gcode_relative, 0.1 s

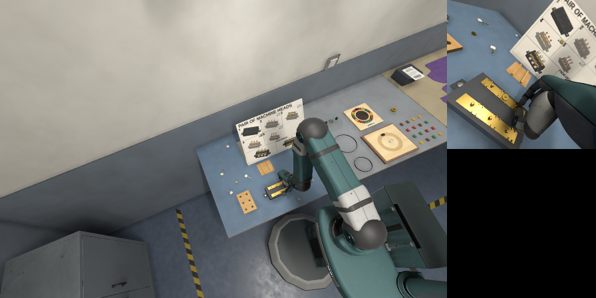R 171 -337 37, 0 7 -100, 25 -97 -6, 2, tips 18 34 107, 19 57 108, 7 44 65. Base. Camera 409 46 1205, 6 -50 -87, -98 12 -13

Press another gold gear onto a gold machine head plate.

G91 G1 X0.0 Y-0.1 Z-2.1 A0.0 B0.0 C0.0 S0.1
M100 (thumb) 0.5 3.7 -2.3
M100 (index) 0.7 -3.1 -2.0
